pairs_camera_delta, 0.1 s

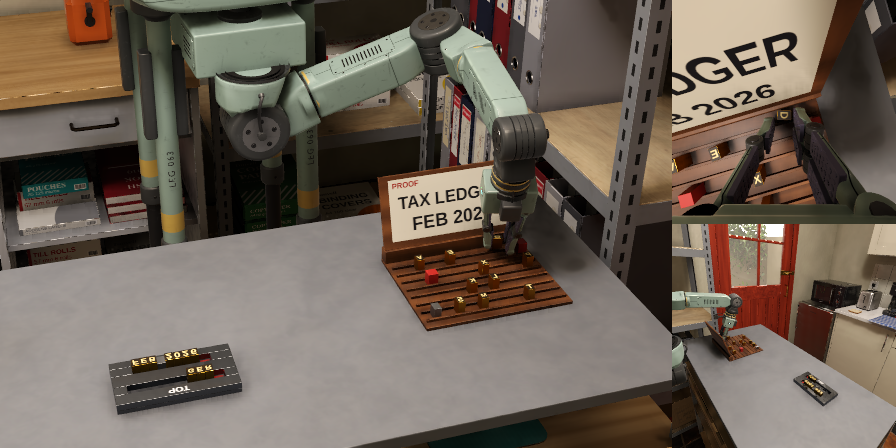R 275 24 1840, -1 63 78, 100 0 1, 23. Base. Camera 998, 0 -86 -51

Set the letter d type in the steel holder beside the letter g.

position x=+0 y=+0 z=+0 grip=-10
